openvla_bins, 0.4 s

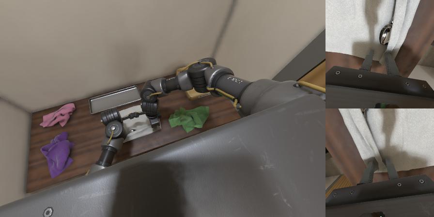R -53 91 850, 2 50 86, -33 -81 48, 32. L -227 143 823, 2 50 86, 33 81 -48, 32. Base. Camera 820, 0 -46 -89

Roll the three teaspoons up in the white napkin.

122 115 139 136 127 129 74 122 115 139 135 126 129 74 128 128 128
